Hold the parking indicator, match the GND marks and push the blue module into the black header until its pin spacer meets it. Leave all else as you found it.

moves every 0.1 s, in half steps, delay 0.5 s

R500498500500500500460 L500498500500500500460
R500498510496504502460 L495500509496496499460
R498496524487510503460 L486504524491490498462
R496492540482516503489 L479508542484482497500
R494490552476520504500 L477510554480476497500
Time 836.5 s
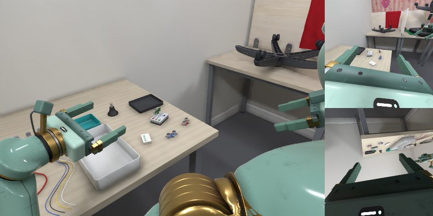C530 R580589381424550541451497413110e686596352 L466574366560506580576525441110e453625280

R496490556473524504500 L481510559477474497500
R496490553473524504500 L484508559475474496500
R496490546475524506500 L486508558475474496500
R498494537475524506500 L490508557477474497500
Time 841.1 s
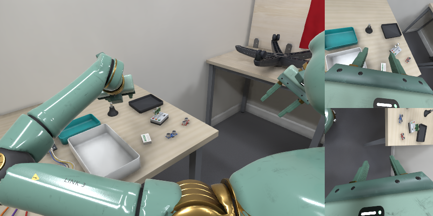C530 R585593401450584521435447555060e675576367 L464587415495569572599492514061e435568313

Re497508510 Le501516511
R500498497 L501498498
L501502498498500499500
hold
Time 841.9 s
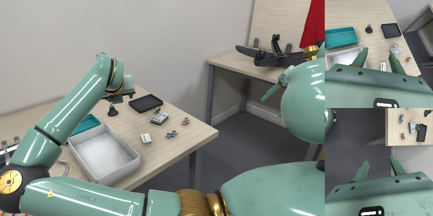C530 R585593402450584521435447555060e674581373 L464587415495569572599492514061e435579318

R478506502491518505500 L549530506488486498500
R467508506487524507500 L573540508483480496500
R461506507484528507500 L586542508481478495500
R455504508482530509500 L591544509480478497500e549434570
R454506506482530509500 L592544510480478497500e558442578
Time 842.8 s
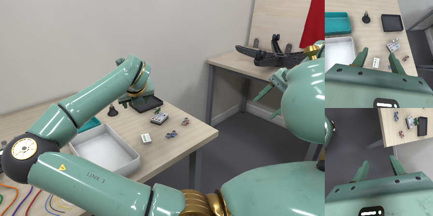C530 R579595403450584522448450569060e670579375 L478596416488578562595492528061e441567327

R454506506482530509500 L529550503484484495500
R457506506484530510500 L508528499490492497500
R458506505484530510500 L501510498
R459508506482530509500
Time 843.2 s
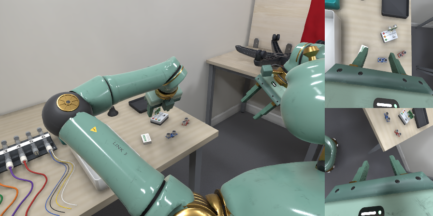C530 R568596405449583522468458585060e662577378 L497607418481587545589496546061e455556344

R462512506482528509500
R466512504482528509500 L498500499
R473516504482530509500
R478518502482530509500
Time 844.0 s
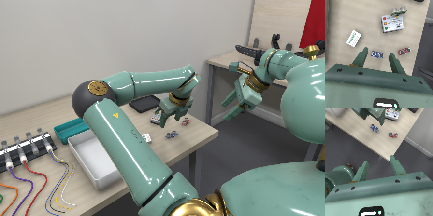C530 R550600409448583523515482597060e647572382 L504618419478593531582500557061e463556355

R500504497
hold
hold
hold
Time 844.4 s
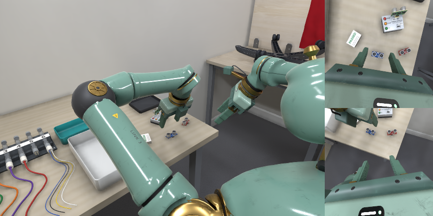C530 R546605409448582524537496593060e644573382 L504618419478593531582500557061e463556355

hold
L500496497
hold
L501498498
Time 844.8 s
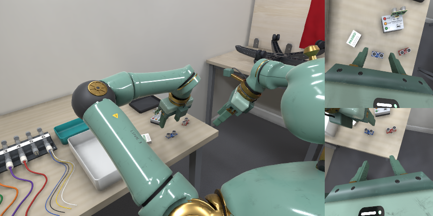C530 R546606409448582524542500591060e644573382 L504618419478593531582500557061e463556354

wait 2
L503508497
L504518495
L507528495
L509532495
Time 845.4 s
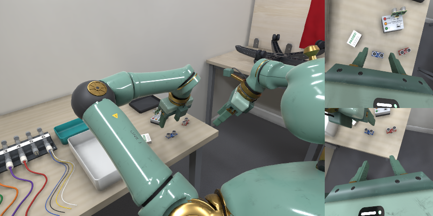C530 R546606409448582524542500591060e644573382 L504618419478593531582500557061e463556354

L507534495500502500500
L505532497
L501522498
L501512498
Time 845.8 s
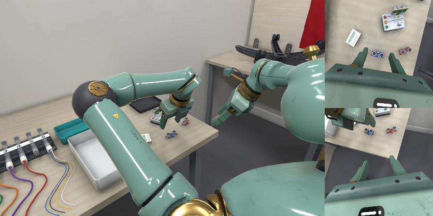C530 R546606409448582524542500591060e644573382 L504620418478593531582500557061e463557355

hold
hold
hold
L500502500
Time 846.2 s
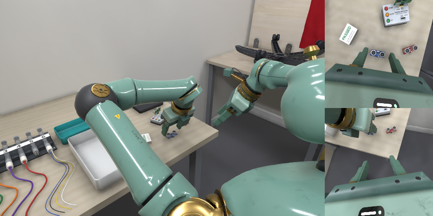C530 R546606409448582524542500591060e644573382 L506627418478593531582500557061e463559357

L500504500
L500506497
L500508497
L498508499
L500508500
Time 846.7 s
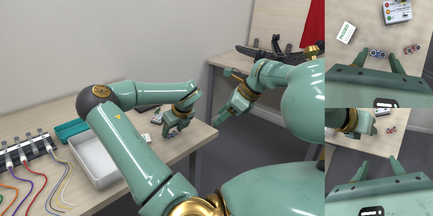C530 R546606409448582524542500591060e644573382 L506629417479593531582500557061e463560358

L500498500
hold
hold
hold
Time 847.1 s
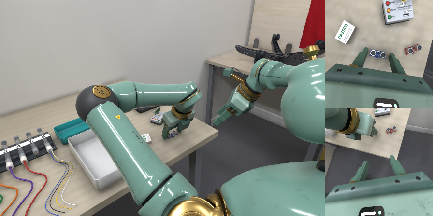C530 R546606409448582524542500591060e644573382 L506631417479593531582500557061e463561358

hold
hold
L500498497500500500470
hold
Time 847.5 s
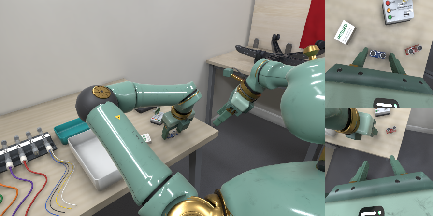C530 R546606409448582524542500591060e644573382 L506631418479593531582500557060e463561358

hold
hold
hold
hold
L501490498500508500500
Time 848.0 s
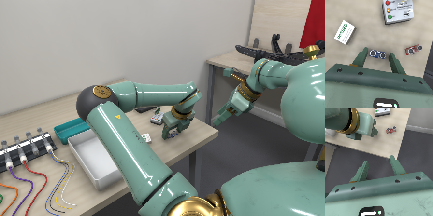C530 R546606409448582524542500591060e644573382 L506631418479593531582500557055e463561358

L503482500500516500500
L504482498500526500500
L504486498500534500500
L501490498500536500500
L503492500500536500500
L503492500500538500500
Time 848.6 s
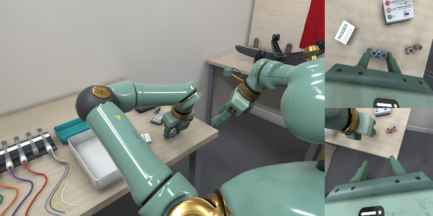C530 R546606409448582524542500591060e644573382 L506630417479593531584500555044e463561358

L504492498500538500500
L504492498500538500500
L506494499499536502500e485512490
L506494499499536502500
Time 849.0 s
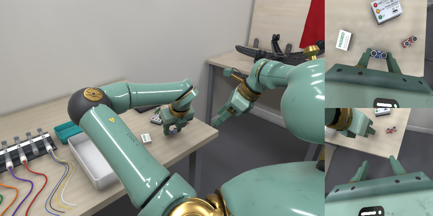C530 R546606409448582524542500591060e644573382 L507627417486593535593500538045e459561354

L507494498500536500500
L506494499500536500500
L505496497498538499500
L507496498498538499500
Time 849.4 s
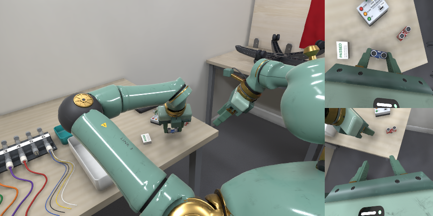C530 R546606409448582524542500591060e644573382 L507626417498593538600500507044e455562351

L507496498500536500500
L507496498499536502500e494512501
L506496499499536502500
L506498499500538500500
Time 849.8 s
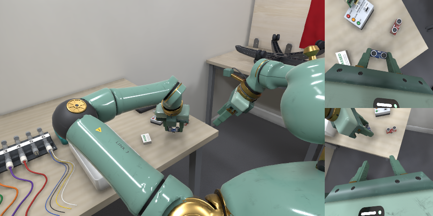C530 R546606409448582524542500591060e644573382 L509625418508592537598500479044e453564349

L507498498500538500500
L507498498500536500500
L508500499500536500500
L508500499500538500500
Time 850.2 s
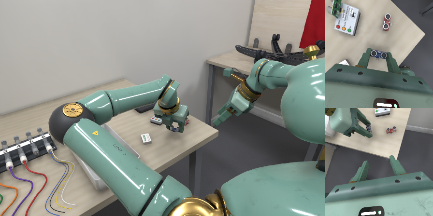C530 R546606409448582524542500591060e644573382 L510624417518593533588500453044e451566348

L508500499500538500500
L507500498497536500500
L506500499497536500500e506510515
L506500499500538500500
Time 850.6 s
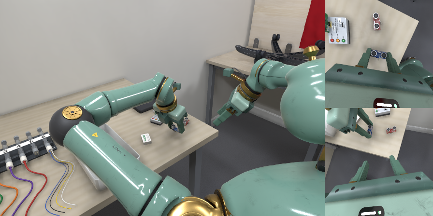C530 R546606409448582524542500591060e644573382 L511624417526593527572500430044e450568348

L507502498500538500500
L507502498500536500500
L507502498500536500500
L507504498500538500500
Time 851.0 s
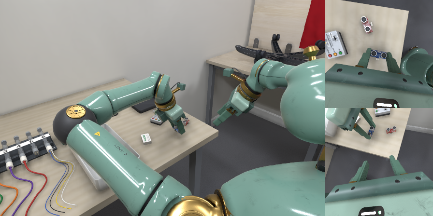C530 R546606409448582524542500591060e644573382 L513624417533593519550500413044e452569350

L506504499500538500500
L506504499500536500500
L504504498499536502500
L504506498499536502500
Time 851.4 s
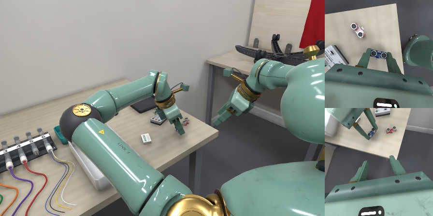C530 R546606409448582524542500591060e644573382 L514625418536593510527500404044e453570354

L504506498500538500500
L504506498500538500500e520506523
L504506498500536500500
L503512500500524500500
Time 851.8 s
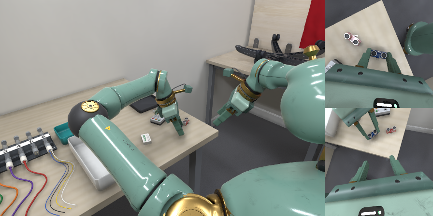C530 R546606409448582524542500591060e644573382 L515626418538593499496500400044e457570358

L501514498
L501510498
hold
hold
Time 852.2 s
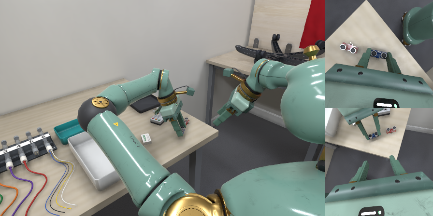C530 R546606409448582524542500591060e644573382 L516627418536593488468500405044e461570362

hold
L498500499
L498504499
L501506498
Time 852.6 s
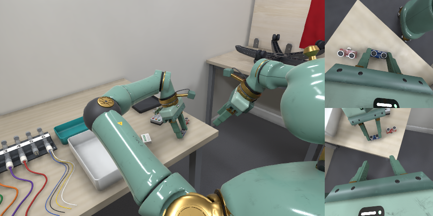C530 R546606409448582524542500591060e644573382 L516630418534593484458500409044e463571364

L501498498
hold
hold
hold
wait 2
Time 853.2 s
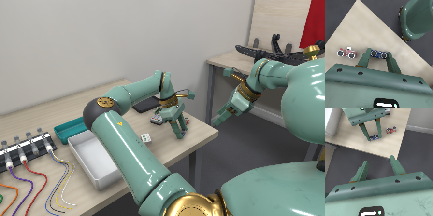C530 R546606409448582524542500591060e644573382 L516630418535593485459501409044e462572364

L498498499500500500516
hold
hold
L501498498
hold
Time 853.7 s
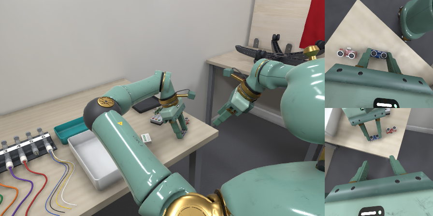C530 R546606409448582524542500591060e644573382 L516630418534593485458500409044e463571364

hold
L500494500502500501508
R493502499 L497472500
R485504503498500499500 L492450501500494500500
R478506505500500497500 L486446504501482498500
R472506506500500497500 L482454509501470498500
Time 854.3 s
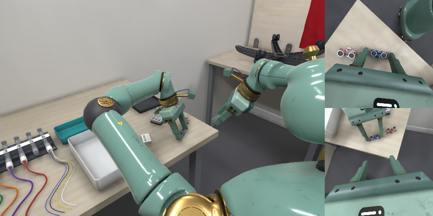C530 R546606409448582524542500591060e644573382 L516630418535593485458500409060e463571364

R471506505 L478460511500464497500
R472506506498500499500 L474462513500462497500
R472504506500500497500 L470466515501462498500
R471504507500500497500 L469468516501462498500
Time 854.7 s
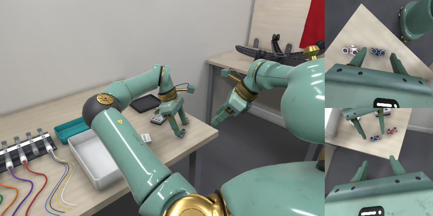C530 R544607410449583524542500591060e643573383 L515623418535593486462501408068e463569363

R471504507 L466472516501462498500e484502485
R472504506498500499500 L465478518501464498500
R472504506 L464482520501464498500
R472504506500500497500 L464482520501464498500
